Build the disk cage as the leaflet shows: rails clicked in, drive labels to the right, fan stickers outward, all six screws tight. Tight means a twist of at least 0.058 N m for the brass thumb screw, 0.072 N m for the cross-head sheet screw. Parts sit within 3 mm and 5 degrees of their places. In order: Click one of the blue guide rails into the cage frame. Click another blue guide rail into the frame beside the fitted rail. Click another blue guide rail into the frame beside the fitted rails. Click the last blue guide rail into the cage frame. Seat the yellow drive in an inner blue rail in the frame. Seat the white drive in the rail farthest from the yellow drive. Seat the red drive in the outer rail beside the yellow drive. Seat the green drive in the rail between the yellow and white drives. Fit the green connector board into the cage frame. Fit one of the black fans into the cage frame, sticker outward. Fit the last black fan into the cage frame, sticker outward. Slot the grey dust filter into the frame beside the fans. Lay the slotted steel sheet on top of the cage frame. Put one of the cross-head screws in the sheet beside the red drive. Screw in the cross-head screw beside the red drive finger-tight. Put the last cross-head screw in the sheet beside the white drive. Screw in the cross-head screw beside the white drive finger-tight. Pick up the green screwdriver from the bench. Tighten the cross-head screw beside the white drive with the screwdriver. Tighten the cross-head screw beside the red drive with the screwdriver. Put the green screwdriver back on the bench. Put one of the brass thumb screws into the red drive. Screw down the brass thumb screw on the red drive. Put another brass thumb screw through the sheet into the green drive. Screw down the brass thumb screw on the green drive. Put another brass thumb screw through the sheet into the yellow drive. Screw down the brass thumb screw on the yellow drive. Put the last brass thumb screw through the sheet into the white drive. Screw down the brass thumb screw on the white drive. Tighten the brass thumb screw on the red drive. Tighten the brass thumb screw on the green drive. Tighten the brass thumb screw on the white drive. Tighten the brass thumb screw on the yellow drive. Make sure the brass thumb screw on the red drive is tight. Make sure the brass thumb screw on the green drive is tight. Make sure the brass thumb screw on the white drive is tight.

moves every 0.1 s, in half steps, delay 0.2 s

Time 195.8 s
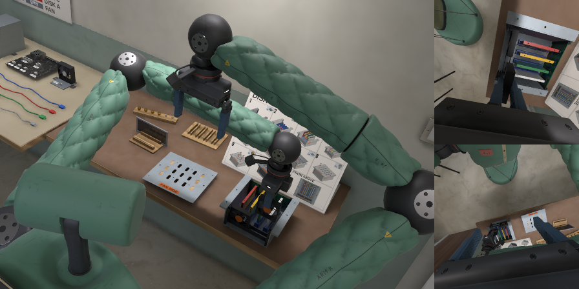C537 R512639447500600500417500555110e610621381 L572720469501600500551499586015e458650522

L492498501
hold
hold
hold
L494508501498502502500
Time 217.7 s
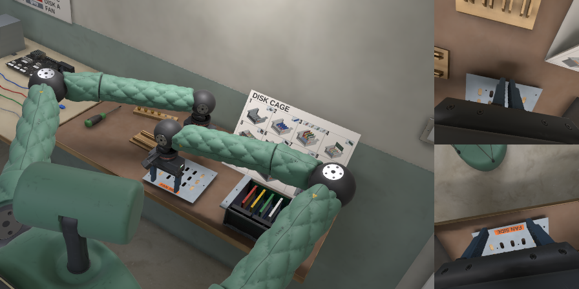C537 R492743503500600500412500547080e598668438 L517743551500600500588500453007e391682539

hold
hold
L503496495
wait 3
R502522498 L501522494500500500540
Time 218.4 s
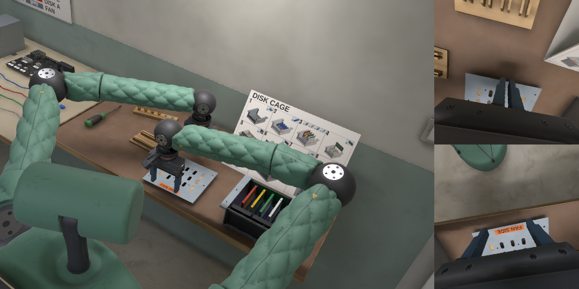C537 R492743503500600500412500547080e598668438 L517743550500600500588500453007e392682539

R502546500 L503546493502500500540
R500550500 L503550495502500500540e513528506
R500538502 L501540496500500500540e511518504
R502520500 L497518492500500500540
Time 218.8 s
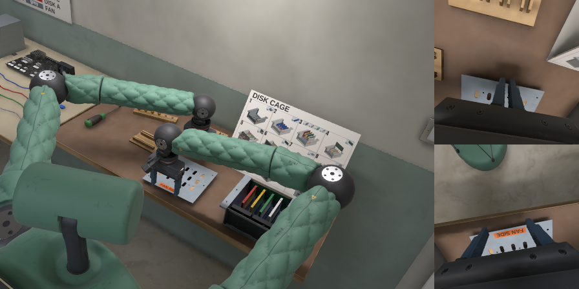C537 R492750503500600500412500547080e598673439 L517750550500600500588500453029e392685539

R504502501 L497500490
R505496503 L496496488
R505496507 L496496488
L497498490
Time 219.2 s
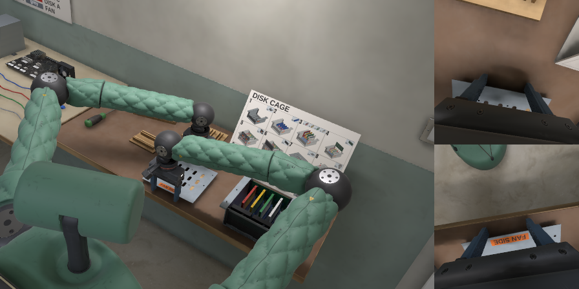C537 R493754504500600500412500547080e598674440 L517754549500600500588500453079e392686539

R505496507502500500500
L496498488498500500500
hold
hold
